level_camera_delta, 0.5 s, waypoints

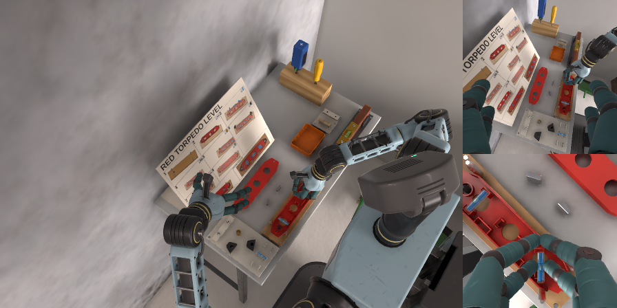R 190 1360 597, -33 94 -5, -14 0 99, 0, tips 19 -6 130, 19 7 130, -19 12 131, -19 -10 131. L -57 1024 456, 32 63 70, 93 -9 -35, 112, tips 19 66 131, 19 -66 131, -19 -66 131, -19 66 131. Base. Camera 2204, -3 88 48, 100 3 0

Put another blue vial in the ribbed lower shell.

R499506498498499512500t500501500i500496498m500493497r500506497 L500500500 B500500500
